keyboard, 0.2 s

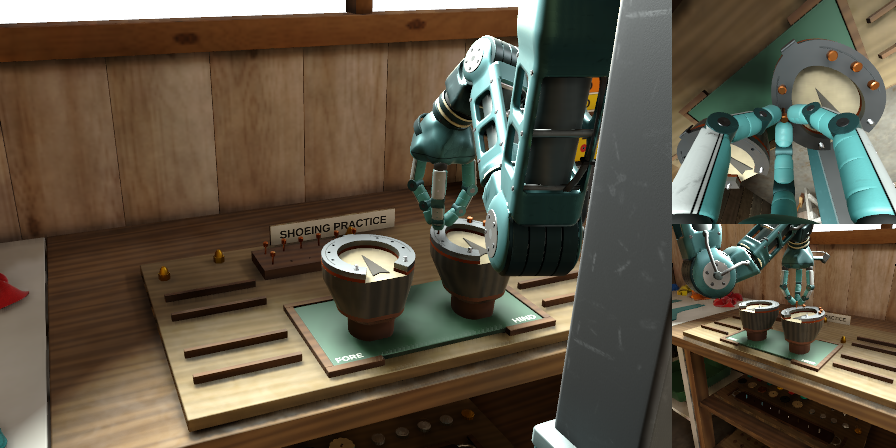R 157 377 945, 0 100 0, 72 0 -69, 8, tips 0 -12 152, 11 7 152, -10 6 153. Base. Camera 1417, 0 38 92, 100 0 0

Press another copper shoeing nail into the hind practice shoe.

> r7 x8 thumb 0 7 -3 index -8 -5 -4 middle 7 -5 -5
